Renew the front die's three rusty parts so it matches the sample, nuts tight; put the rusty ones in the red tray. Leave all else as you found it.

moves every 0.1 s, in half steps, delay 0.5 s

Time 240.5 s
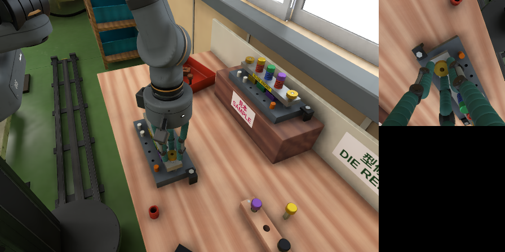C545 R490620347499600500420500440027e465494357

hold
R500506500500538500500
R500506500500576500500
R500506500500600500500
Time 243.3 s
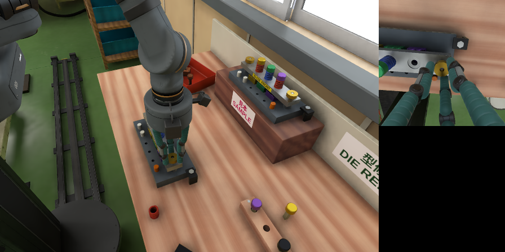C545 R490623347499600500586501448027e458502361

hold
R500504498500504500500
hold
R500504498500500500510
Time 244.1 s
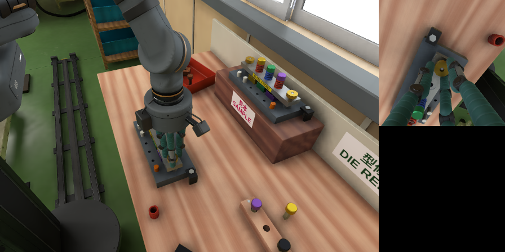C545 R490623347500600500507500400027e457503362

R500498502500408500500
R500500500500396500500
R500500498500388500500
R500500500500386500500
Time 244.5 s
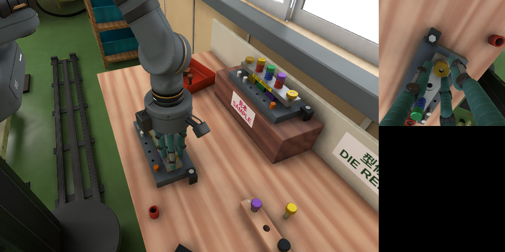C545 R490624347499600500509500400038e457504361

R500500500500388500500
R500500500500388500500
R500500500500388500500
R500500500500388500500
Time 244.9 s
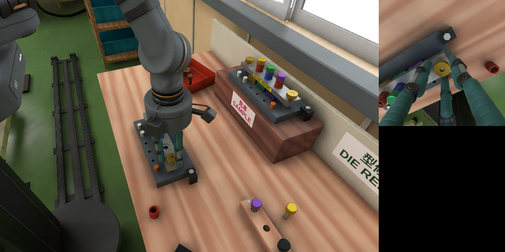C545 R490624347499600500566500425038e458503362

R500500500500388500500e502498498
R500500500500388500500
R500500500500388502500
R500500500500388502500
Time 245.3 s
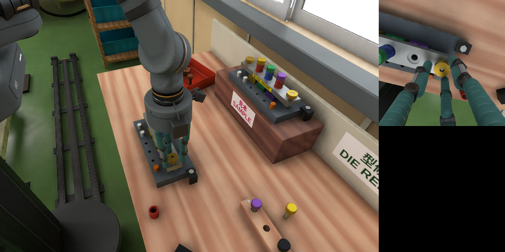C545 R490624347499600500600501498038e459502361

R500500500502388502500
R500500500502388500500
R500500500500390500500
R500500500500390500500
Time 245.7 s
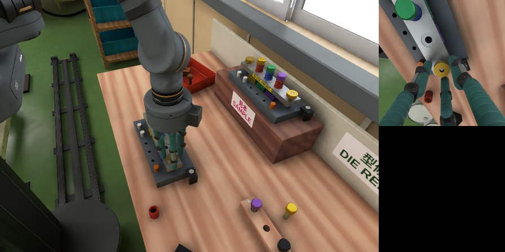C545 R490624347500600500569500573038e460501360

R500500500500386500500e506498496
R500500500500388500500
R500500500500388500500
R500500500500390500500
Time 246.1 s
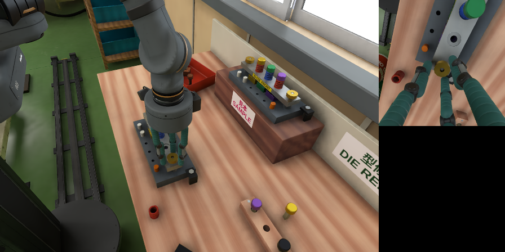C545 R490624347499600500492500600038e462499359

R500500500500388502500
R500500500500390502500
R500500500500398500500e506498496
R500500500500414500485
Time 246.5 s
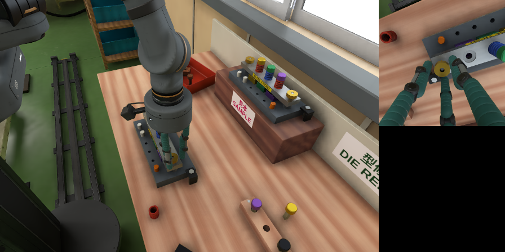C545 R490624347500600500421500562038e464498358

R500500500500446500500
R500500500500476500500
hold
R500500500500508500500
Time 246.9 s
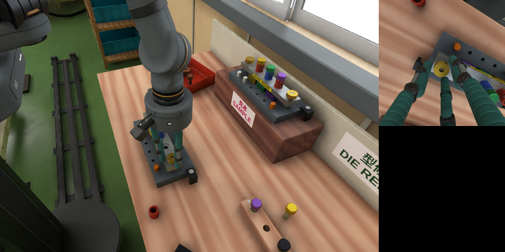C545 R490624347499600500401499485038e466497357

R500500500500540500500
R500500500500574500494
R500500502500598500500
R500500502500608500500
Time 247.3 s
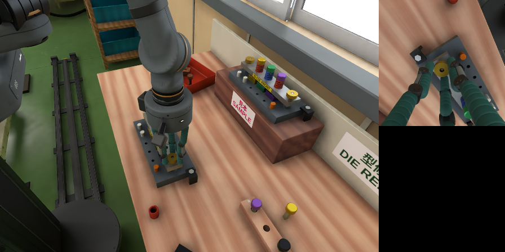C545 R490624347499600500417499444029e466497356

R500500502500612500500
R500500500500612498500e488508506
R500500500500614498500
R500500500500614500500
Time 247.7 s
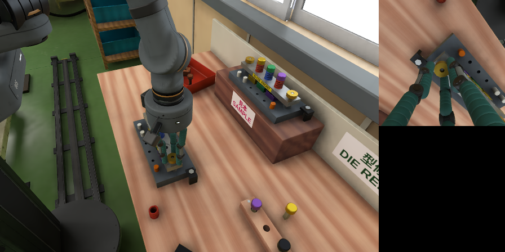C545 R490624347499600500405499469028e466497357

R500500500500614500500
R500500500500614500500
R500500500500612500500
R500500500500612500500
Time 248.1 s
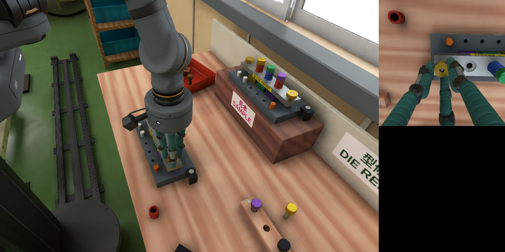C545 R490624347499600500412499548028e464498358

R500500500500614500500e486510508
R500500500500612500500
R500500500498612498500
R500500500498614500500
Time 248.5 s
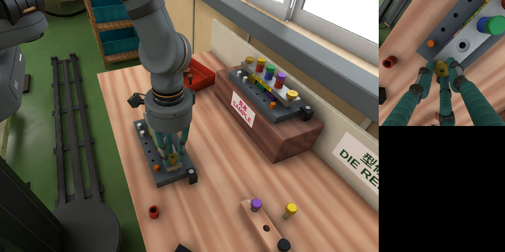C545 R490624347499600500478500597028e463499359

R500500498500612500500
R500500498500612500500
R500500498500614500500
R500500498500612500500
